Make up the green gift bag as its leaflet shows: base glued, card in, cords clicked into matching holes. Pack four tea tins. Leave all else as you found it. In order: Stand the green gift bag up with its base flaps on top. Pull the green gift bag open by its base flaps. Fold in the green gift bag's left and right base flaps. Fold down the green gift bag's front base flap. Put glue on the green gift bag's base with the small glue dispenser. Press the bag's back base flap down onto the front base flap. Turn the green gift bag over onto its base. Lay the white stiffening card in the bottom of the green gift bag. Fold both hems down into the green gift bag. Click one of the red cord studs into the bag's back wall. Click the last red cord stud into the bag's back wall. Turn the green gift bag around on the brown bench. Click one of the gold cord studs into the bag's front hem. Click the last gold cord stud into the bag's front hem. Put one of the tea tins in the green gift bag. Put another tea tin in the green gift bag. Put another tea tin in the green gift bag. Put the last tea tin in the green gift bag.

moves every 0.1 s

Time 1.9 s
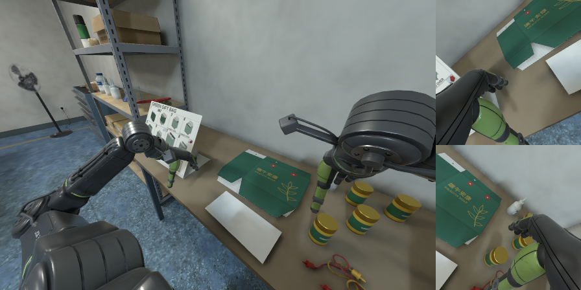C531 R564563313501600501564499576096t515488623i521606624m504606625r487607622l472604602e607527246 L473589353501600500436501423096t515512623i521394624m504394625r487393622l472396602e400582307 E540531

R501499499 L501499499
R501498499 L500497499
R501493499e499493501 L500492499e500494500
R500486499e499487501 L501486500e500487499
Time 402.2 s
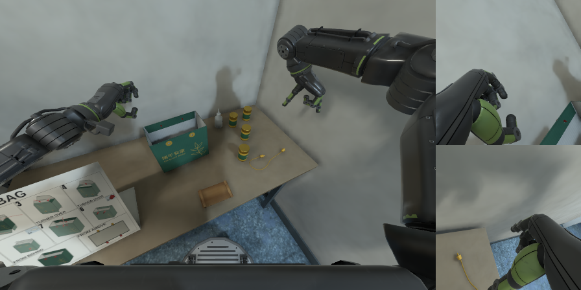C550 R582580369500600501594500466072t515488623i515606624m506543574r490540566l479539560e589525308 L437569359527570566489570429017t517475606i517431608m506456574r490460566l479461560e373567252 E500550

hold
hold
hold
hold
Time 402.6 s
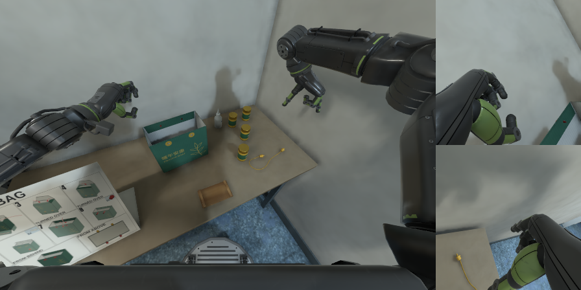C550 R582579370500600501594500466072t515488623i515606624m506543574r490540566l479539560e588525308 L436569359527570566489570430017t517475606i517431608m506456574r490460566l479461560e372567252 E500550

hold
R500502500500498501500
R500508501499495502500
R499516503498491503500
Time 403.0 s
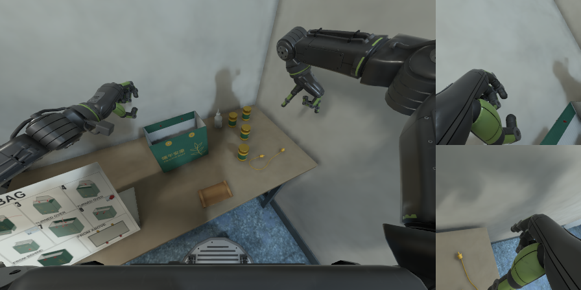C550 R582581370499600500595501469072t515488623i515606624m506543574r490540566l479539560e589526308 L436569359527570566490570429017t517475606i517431608m506456574r490460566l479461560e373567252 E500550

R498524505497486504500e505517503
R496531507496481506500e508523503
R495537508495477507500e508526503
R494541508496473507500e510529502
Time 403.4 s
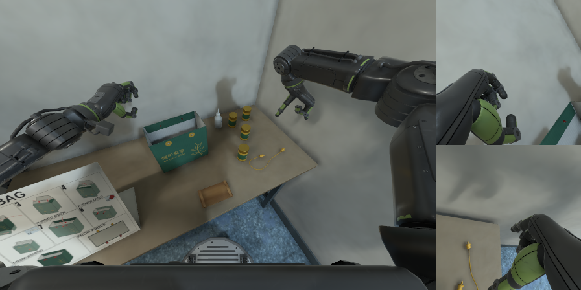C550 R579595373492599492600508496072t515488623i515606624m506543574r490540566l479539560e592535310 L436569359527570566490570429017t517475606i517431608m506456574r490460566l479461560e373567252 E500550

R493545506496470507500e513534499
R492547506497466507500e514536497
R493548505497463507500e515537495
R494546504499461506500e516539491
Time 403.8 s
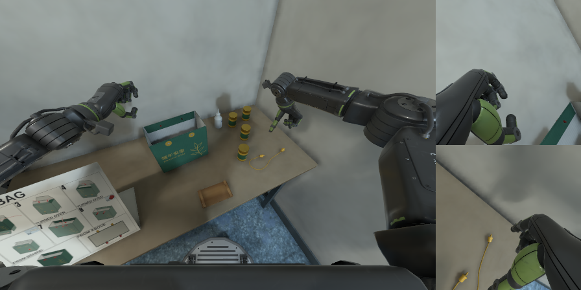C550 R576615376489597480588518544072t515488623i515606624m506543574r490540566l479539560e597550308 L436569359527570566490570430017t517475606i517431608m506456574r490460566l479461560e373567252 E500550

R495544502501460504500e518540486
R498541501503460501500e516538485
R501538500505459498500e517536481
R504533499506459495500e517537477
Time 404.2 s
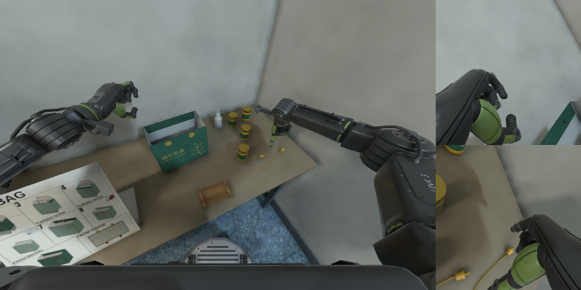C550 R575634377502598479545518587072t515488623i515606624m506543574r490540566l479539560e605567302 L436569359527570566489570429017t517475606i517431608m506456574r490460566l479461560e372567252 E500550

R508526498508461492500e517533475
R511522498510462490500e517530473
R513516498511464487500e515526472
R515512497511466485500e514523472
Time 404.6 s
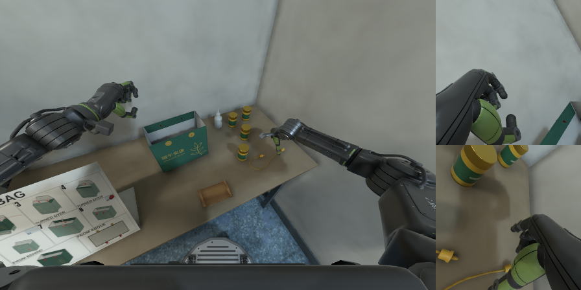C550 R580644378525597500491502600072t515488623i515606624m506543574r490540566l479539560e612580291 L436569359527570566489570429017t517475606i517431608m506456574r490460566l479461560e372567252 E500550

R515506497511469483500e513518473
R515503496511473482500e512514475
R515499496511476483500e510512476
R513497496510479484500e509510479
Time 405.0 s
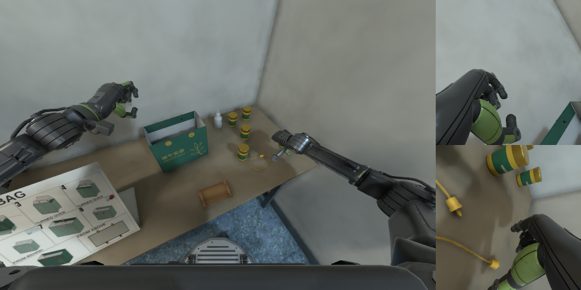C550 R587646378544585530450495587072t515488623i515606624m506543574r490540566l479539560e617587279 L436569359527570566489570429017t517475606i517431608m506456574r490460566l479461560e372567253 E500550

R511496497508482485500e507507483
R509496497507486487500e505505486
R506495497506489490500e504503489
R504497497504493493500e503502493
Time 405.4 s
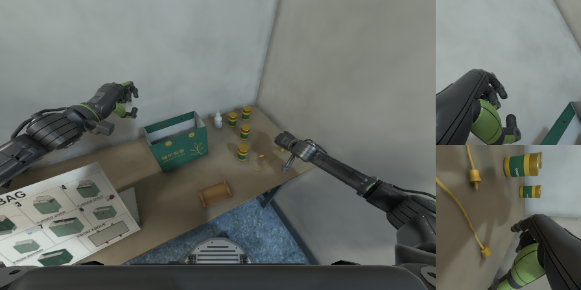C550 R591644377551571549431499573072t515488623i515606624m506543574r490540566l479539560e620589273 L436569359527570566489570430017t517475606i517431608m506456574r490460566l479461560e372567253 E500550

R502498498502497496500e501501497
hold
hold
hold
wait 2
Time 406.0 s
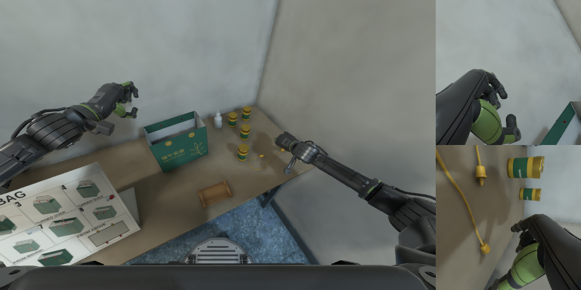C550 R592643377552568552429500571072t515488623i515606624m506543574r490540566l479539560e620589272 L436569359527570566490570429017t517475606i517431608m506456574r490460566l479461560e372567253 E500550

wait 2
Rt500513502i500493502
Rt500516501i500489502
Rt500515499i500489501
Rt500510494i500488496
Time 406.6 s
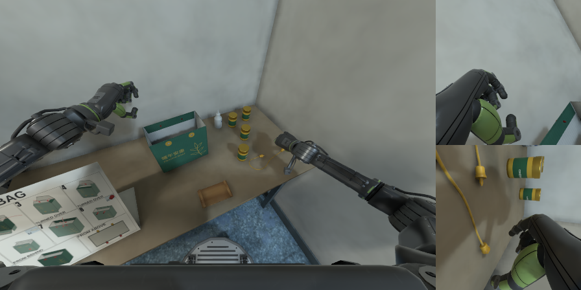C550 R592643377552568552429500571049t515504624i515594626m506543574r490540566l479539560e620589272 L436569359527570566489570429017t517475606i517431608m506456574r490460566l479461560e372567253 E500550

Rt501511487i500490491
Rt501510484i501487482
Rt501510488i501489486
Rt501512493i501490491
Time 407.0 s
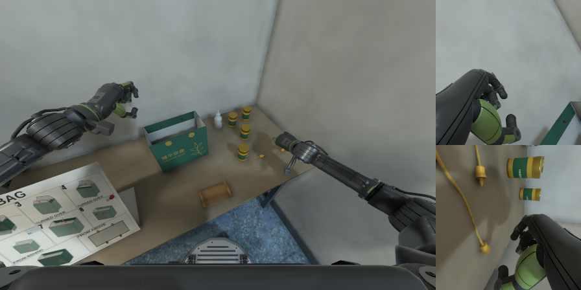C550 R592643377552568552429500571028t517517608i516577608m506543574r490540566l479539560e620589272 L436569359527570566489570429017t517475606i517431608m506456574r490460566l479461560e372567253 E500550

Rt500507499i500497500
Rt500506498i501494498m500500499r500500499l500500499
Rt500501500i501495500m500501500r500501500
hold
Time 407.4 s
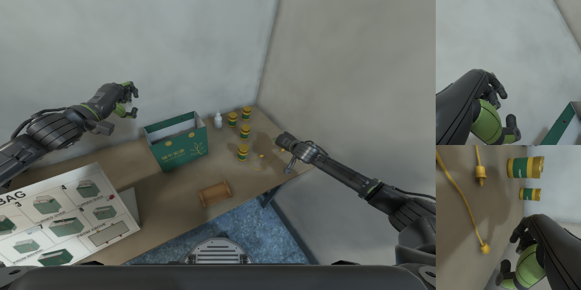C550 R592643377552568552429500571018t517524606i517570607m506544574r490540565l479539559e620589272 L436569359527570566489570429017t517475606i517431608m506456574r490460566l479461560e372567253 E500550

Rm500500501r500500501
Rt500501499i500497499
Rt500508497i501491496m500500497r500500498l500500498
Rt500501500i499500500m500500499r499500500l500500501
Rm500500501r500500501l500500501
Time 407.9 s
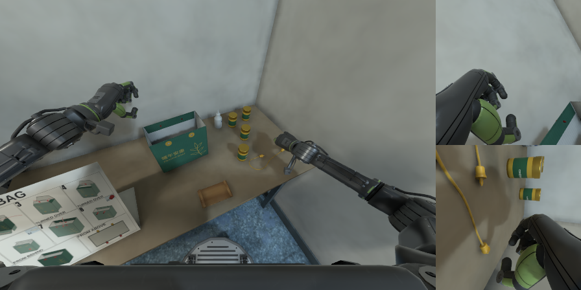C550 R592643377552568552429500571011t517528605i518564606m506544572r490540565l479539558e620589272 L436569359527570566489570429017t517475606i517431608m506456574r490460566l479461560e372567253 E500550

Ri499505502m500500502r500500501
hold
R500503500500501500500
R500515501500506500500
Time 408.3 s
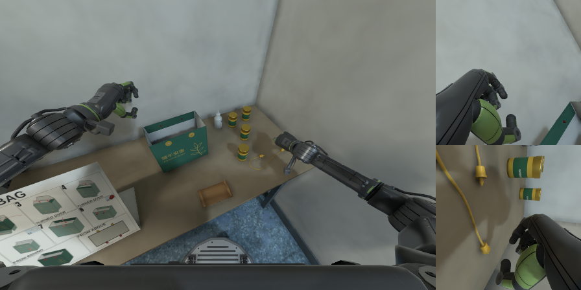C550 R592644377552568551430500571016t517525606i517569608m506544574r490540566l478539560e620590272 L436569359527570566489570429017t517475606i517431608m506456574r490460566l479461560e372567253 E500550

R501525502500509500500
R501524501500506500500
R500516499
R500507498
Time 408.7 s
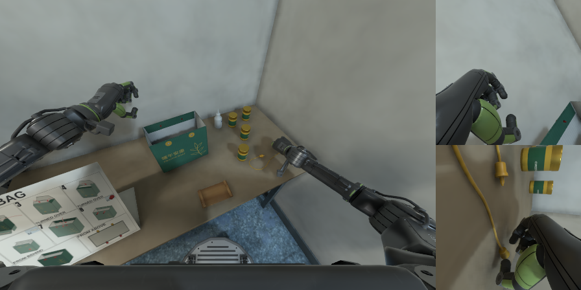C550 R592654378556569546436500577016t517525607i517569608m506544574r490540566l478539560e614597273 L436570359527570566490570429017t517475606i517431608m506456574r490460566l479461560e372567253 E500550

hold
hold
hold
R500500500
R500501500
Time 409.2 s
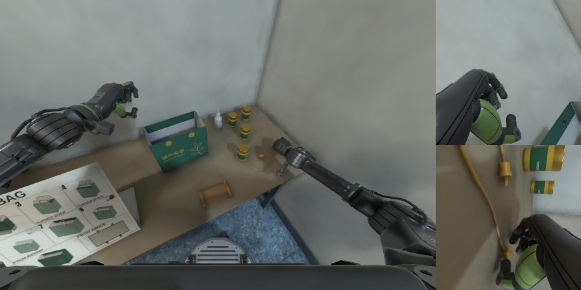C550 R592654378556568547436500577016t517525607i517569608m506544574r490540566l478539560e614597273 L436570359527570566489570429017t517475606i517431608m506456574r490460566l479461560e372567253 E500550

R500502499
R501503498
R501504499501501500500
R500504499
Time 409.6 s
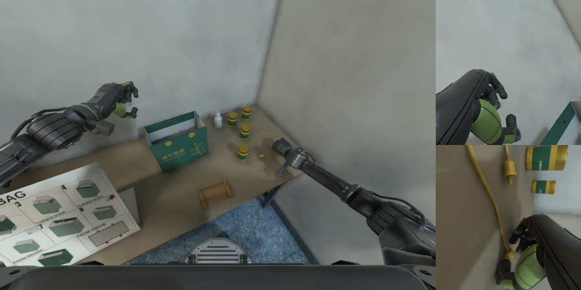C550 R592656378556568547436500577016t516525606i517569607m506544574r490540566l478539560e613598273 L436569359527570566490570430017t517475606i517431608m506456574r490460566l479461560e372567253 E500550

R500499499500500500500
hold
hold
hold
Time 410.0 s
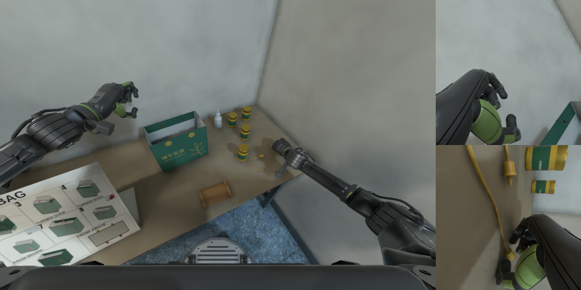C550 R592656378556568547436500577016t517525606i517569608m506544574r490540566l478539560e613598272 L436569359527570566490570429017t517475606i517431608m506456574r490460566l479461560e372567253 E500550

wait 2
R501499498500501500500t501502500i500498500
R501499498499502500500t501505500i501495500
hold
R500499499i501495500
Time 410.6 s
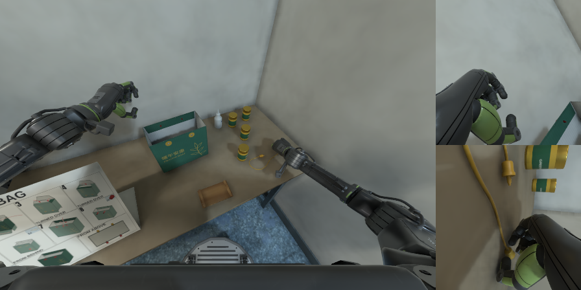C550 R593656378557569545438500578010t517529606i518565608m506544574r490540566l478539560e613598273 L436569359527570566490570429017t517475606i517431608m506456574r490460566l479461560e372567253 E500550

Rt500502500i500495500
Ri500495500
Rt500497500i501495500
Ri501495500
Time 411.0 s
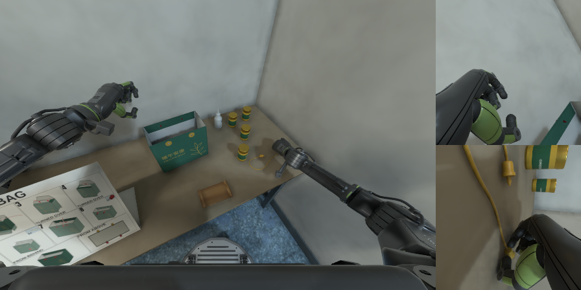C550 R592656377557569545438500578008t517529606i518560608m506544574r490540566l478539560e613598273 L436570359527570566490570429017t517475606i517431608m506456574r490460566l479461560e372567253 E500550

Ri501495500
Ri500495500
Rt500499500i500495500
Ri500495500
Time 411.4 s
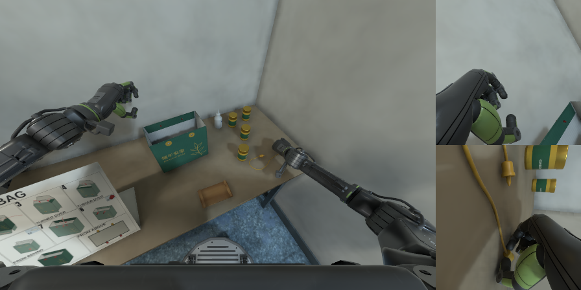C550 R592655377557569545438500578007t517527606i519554608m506544574r490540566l478539560e613598273 L436570359527570566490570429017t517475606i517431608m506456574r490460566l479461560e373567253 E500550

Rt500502500i500499500
Rt500505499i500498498m500500498r500500498l501500499
Rt501507498i501496497m500500497r500500497l501500497
Rm500500497
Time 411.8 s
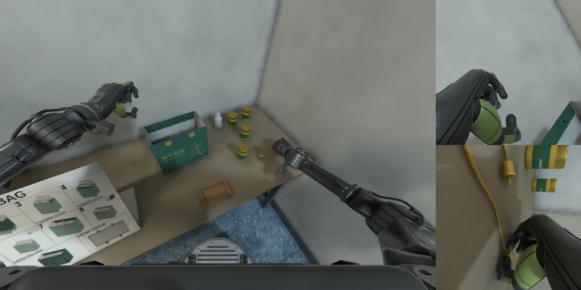C550 R593655377557569545438500578004t518530607i519555608m506544572r490540564l479539558e613598273 L436569359527570566490570430017t517475606i517431608m506456574r490460566l479461560e372567253 E500550

Rm500500497r500500497l501500497
Rt500502498m500500497r500500497l501500497 Lt501502504i499496506
Rm500500497 Lt501511513i498485515
Rm500500497r500500497l500500498 Lt502524517i498472516
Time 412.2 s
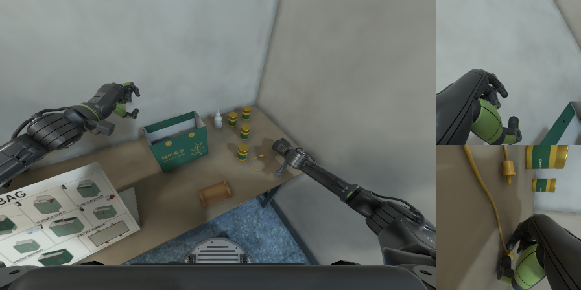C550 R593655377557569545438501578004t518531607i519555608m507544569r490540561l479539555e613598273 L436570359527570566490570429028t518482615i515421619m506456574r490460566l479461560e373567253 E500550

Rm500500497l500500498 Lt498532512i499470509
Lt499525505
Rm500500497r500501498l500501498 Lt498513500i501492499
Lt499505499
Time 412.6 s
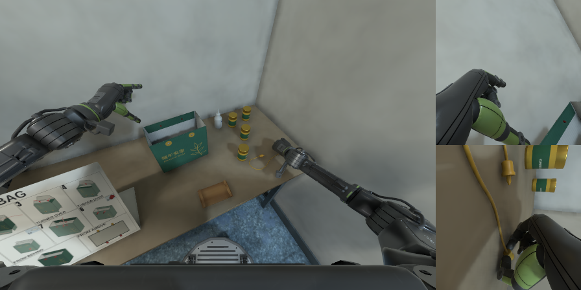C550 R593655377557569545438501578004t518531607i519555608m507544565r490540558l479540552e613598273 L436569359527570566490570430070t516511624i515395624m506456574r490460566l479461560e373567253 E500550

hold
R500499500t499503498m500501498r499501498l500501499 L501499499t499494501i500505502
R499493500t499504497i501493496 L503498499498502500500t499488501i500511501
R499484500i501492495l500501499 L506498500496505501500t499488501i500511501
R500471499t499501498i501494496r500502499 L505498500495506501500t500488500i500512500
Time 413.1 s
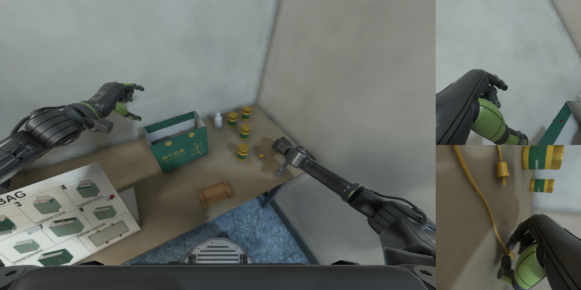C550 R592652377557569545438500578004t518531607i519555608m507545563r490541556l478541551e614597273 L438569359529572563487568428055t515501625i515405625m506456574r490460566l479461560e372566254 E500550

R500461499t499500499i501496498m500500501r500502500 L504498499494506501500t500489500i500512500
R500452499m500500502r500501501l500500501 L503498499494507501500t500489500i500513500
R500448499i501496498r500500502l501500502 L503498499495507500500t500488500i500512500
R500446500m500500502r500499502 L503498499494506500500t500490500i500512500
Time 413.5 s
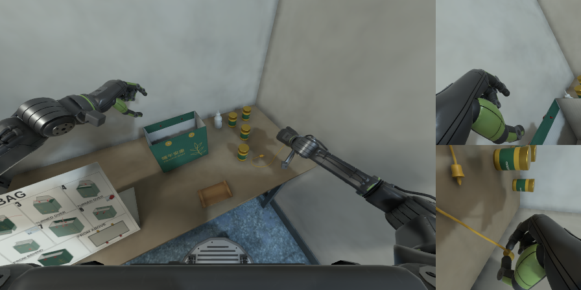C550 R592633377557568545438500578005t517530606i519555608m507545564r490543557l478541552e620588273 L439569359534578553479561424035t515488625i515420625m506456574r490460566l479461560e372563256 E500550

R500446500t500502499i501495497m500500501r500500501 L504498500494506501500t500491500i500512500
R500446499t500501499i501496498 L505499500494507501500t500491500i500505500
R501445499 L505498500494507500500t500492500i500505500
R501446499 L504498499495507500500t500498499i500505499l500500499
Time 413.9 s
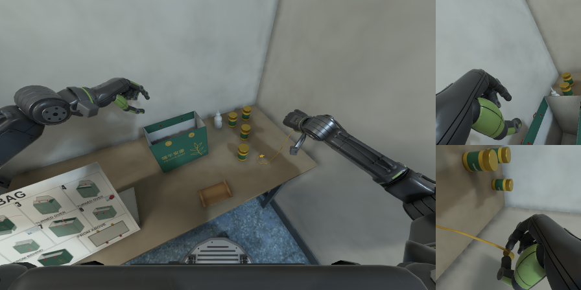C550 R592609377557568545438500578005t518530606i519555608m507545565r490543558l479541553e623579275 L441569359538583542470554421019t515477625i515429626m506456574r490460566l479461560e373563260 E500550

R500446500r500499500e503478510 L505498499495507501500t500497500i500503500
R499446499l500499501 L505499500494506501500t500496499i500504499
R500445499 L504499500494506501500t500498500i499500500
R500446499 L504499500494507500500t500496499i500504499
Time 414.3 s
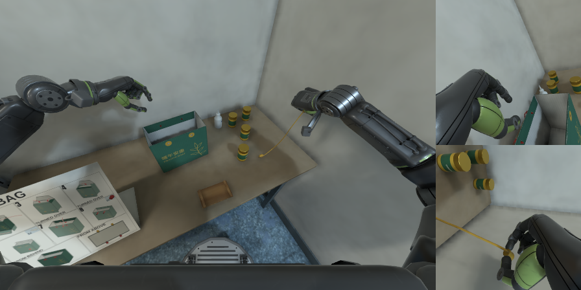C550 R592586377557568545438500578005t518530606i520555608m507545565r490542559l478541553e624570279 L443569359540586531462546420013t515473624i515434625m506456574r490460566l478461559e375565265 E500550

R500445500 L505498500494507500500t500501500i500499500l500500501
R500445499500500499500 L505498500494506501500
R498447497 L504499499495506501500
R494453490500497501500 L504499499495507501500
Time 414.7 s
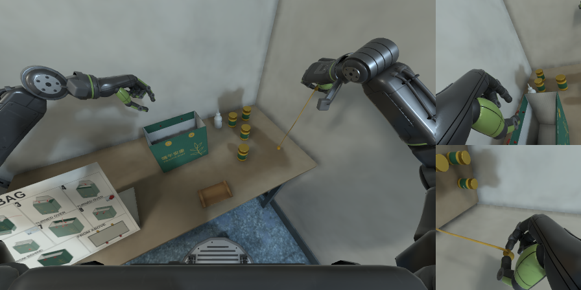C550 R592562377558568545438501578005t518530606i520555608m507545565r490542559l478540553e622562285 L445569359542589519453539421014t515474624i516433625m506456574r490460566l478461560e378566271 E500550

R489461481500494503500 L504499500494507501500e507498515
R484475472499490505500 L505500500494506500500
R481487466499485507500 L505501499494506500500
R479495463499483507500i500495497l500501499 L504503499494507501500
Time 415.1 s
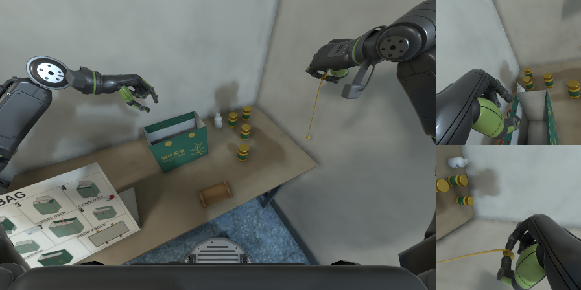C550 R584551366545572553426496567005t518530606i520555608m507545565r490542559l478540553e625559282 L447570359543590506445532423015t515474624i516433625m506456574r490460566l478461560e381566277 E500550

R477499461498483508500t499502499m500500499r500501499 L504503500495507501500
R475500461498483508500t500503498i501494496m500500498r500501498l500501498 L503505500494506501500
R475500462498483508500t500504498 L502506500494506501500
R474500466498483508500t500505497i502493495 L501506500494506500500
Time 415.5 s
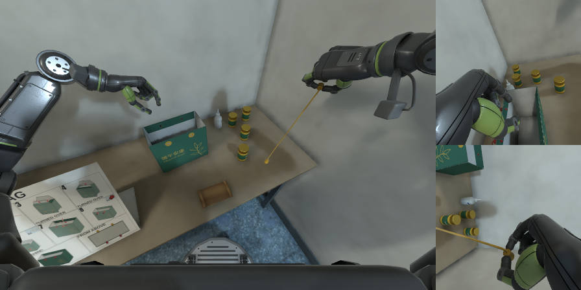C550 R573551350522577560412489547004t518530607i519555608m507545564r490543557l478542552e630559272 L448572359542591494437524426015t515474624i516433625m506456574r490460566l478461560e385567283 E500550

R472501470498483508500r500501499 L501506499494506500500
R471501476498483508500i500492495 L502507499494506500500
R470501482498482508500t499503498i500493496m500500499e500504499 L501507500494507500500
R468502488498482509500 L501508500494507500500
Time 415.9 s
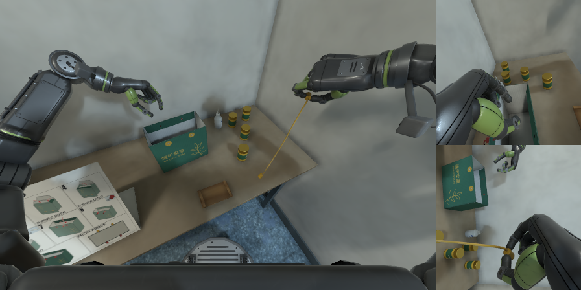C550 R559551339498579561405480523004t518532607i519556608m507545563r490543556l478542551e632560269 L449576359541589481430518431015t515474624i516433625m506456574r490460566l478461560e388567288 E500550

R467502493498483509500 L501509500494506500500
R466502498498483508500t499501498 L501510500494506501500
R465502503499483507500t499499498i500494497 L501509499494506501500
R464503509499483508500t499499499i500495498m500500501r500499501 L500510499494506500500
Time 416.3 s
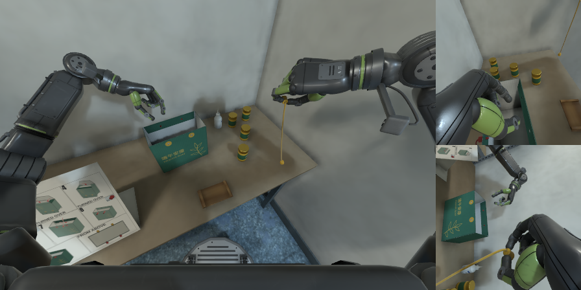C550 R543553338473579555405469498004t518531607i519555608m507545562r490543556l478542551e626566278 L449580358538587469424511436015t515474624i516433625m506456574r490460566l478461560e393568292 E500550

R463503515499483508500m500500502l501500501 L500510499494506500500
R462504519499483508500m500500503r500499502 L501510499494507500500
R462503521499483507500l501499502 L501510499494507500500
R461504522499483507500 L501511499494506500500
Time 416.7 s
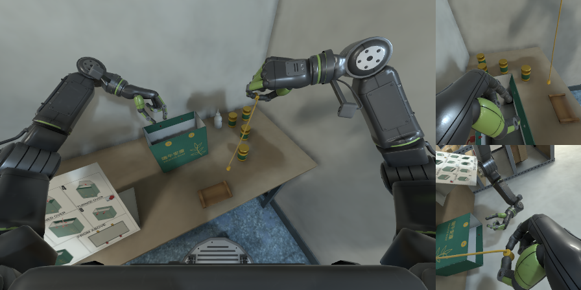C550 R526554346451576543413458475005t517530607i519555608m507545565r490542558l479541552e611574293 L449585358535584457418506444015t515474624i516433625m506456574r490460566l478461560e398569297 E500550

R461503523499483508500 L501510499494506501500
R461503523499484508500 L501510499494506501500
R464503521499485507500 L501509499494506500500
R478502512500491504500i501496497 L501505498
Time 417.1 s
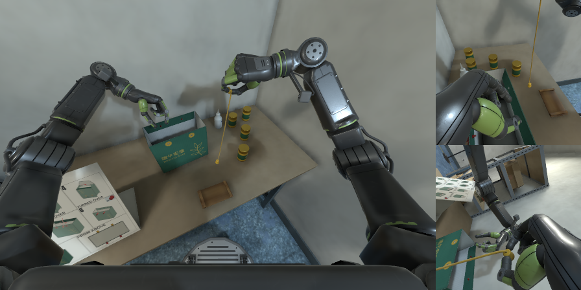C550 R508556356434570527427448455005t517530607i519555608m507545565r490542558l479541553e591577306 L449590358530579447413500451015t515474624i516433625m506456574r490460566l478461560e404569301 E500550

R493500503t500502499i501495497m500500499r500500499l500501499
R502498498501500500500i501496497
Rt500501499
Rm500500501
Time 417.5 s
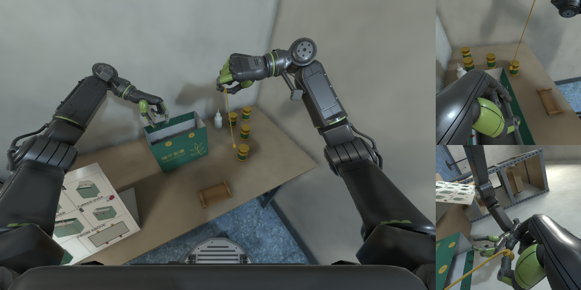C550 R506556357432569526429448453005t517530607i519555608m507545564r490542558l478541552e589576308 L449590357530579446412500452015t515474624i516433625m506456574r490460566l478461560e404569301 E500550

Rr500500501l500499501
hold
hold
L501499499
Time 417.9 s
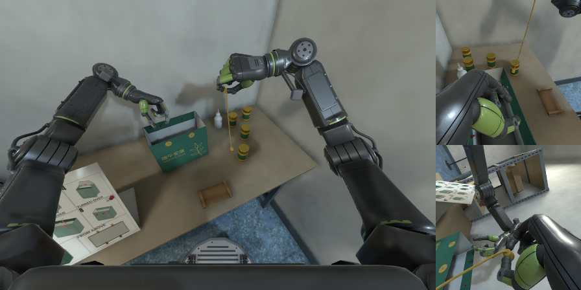C550 R506557357432569526429448453005t517530606i519554608m507545565r490542559l478540553e589576307 L450591357530579446412500452015t515474624i516433625m506456574r490460566l478461560e404569301 E500550

hold
R501499499
hold
hold
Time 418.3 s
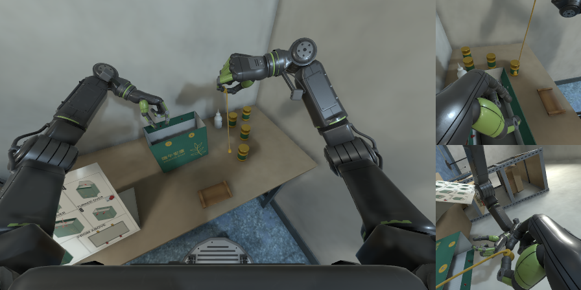C550 R506557357433569526429448453005t517530606i519554608m507545566r490542559l478540553e589576308 L450591358530579446412500452015t515474624i516433625m506456574r490460566l478461560e404569301 E500550

hold
hold
hold
hold
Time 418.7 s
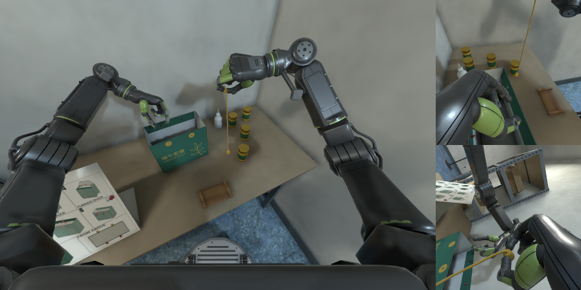C550 R506557357433569526429448453005t517530606i519554608m507545566r490542559l478540553e589576308 L450591358530579446412500452015t515474624i516433625m506456574r490460566l478461560e404569301 E500550

hold
hold
hold
hold
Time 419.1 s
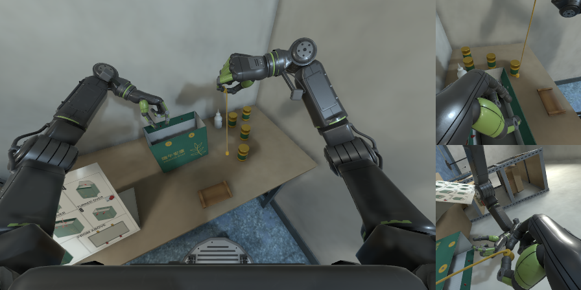C550 R506557357433569526429448453005t517530606i519554608m507545566r490542559l478540553e589576308 L450591358530579446412500452015t515474624i516433625m506456574r490460566l478461560e404569301 E500550

hold
hold
hold
hold
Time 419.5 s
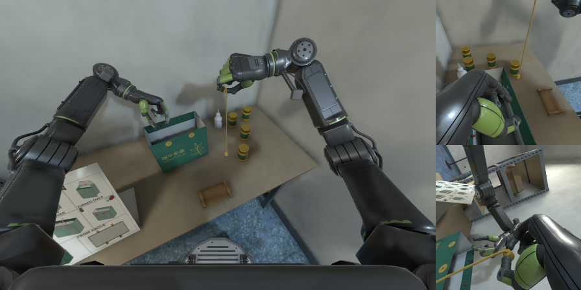C550 R506557357432569526429448453005t517530606i519554608m507545566r490542559l478540553e589576308 L450591358530579446412500452015t515474624i516433625m506456574r490460566l478461560e404569301 E500550

hold
hold
hold
hold
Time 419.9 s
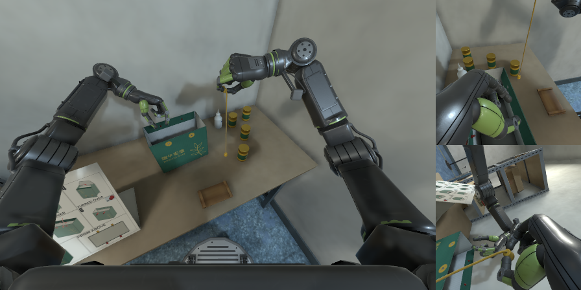C550 R506557357433569526429448453005t517530606i519554608m507545566r490542559l478540553e589576308 L450591358530579446412500452015t515474624i516433625m506456574r490460566l478461560e404569301 E500550

hold
hold
hold
hold
